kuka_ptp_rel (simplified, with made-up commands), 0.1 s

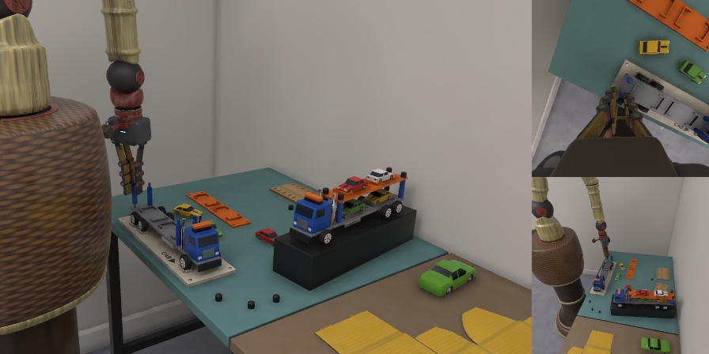R joints -19 12 64 100 -6 1 7, 379 118 99, 6 2 -100, 30 -95 0, 11. Torso joints 399. Base. Camera -354 -944 573, 72 62 -33, 66 -75 4

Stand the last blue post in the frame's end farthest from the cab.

PTP_REL {A1 0.00, A2 0.06, A3 -0.06, A4 0.02, A5 0.03, A6 -0.01, A7 -0.02}
GRIP(0.0)
